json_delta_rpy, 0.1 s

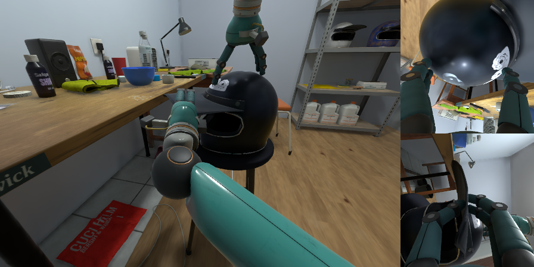R 580 -31 5, 98 -11 18, -19 -4 98, 0, tips 0 -11 144, 12 5 145, -12 4 145. L 649 -192 62, 39 -13 -91, -11 97 -19, 126, tips 0 76 146, 12 -73 147, -12 -74 147. Camera 177 -12 107, 89 -12 -44, -13 -99 0

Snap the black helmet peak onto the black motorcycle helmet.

{"right": {"position": {"x": 1.2, "y": 0.9, "z": 2.9}, "rotation": {"roll": -0.2, "pitch": 0.5, "yaw": -0.4}}, "left": {"position": {"x": 7.8, "y": -0.5, "z": 0.6}, "rotation": {"roll": -0.3, "pitch": 0.0, "yaw": 1.6}, "index": {"index_x": 0.0, "index_y": -1.3, "index_z": -0.3}}}
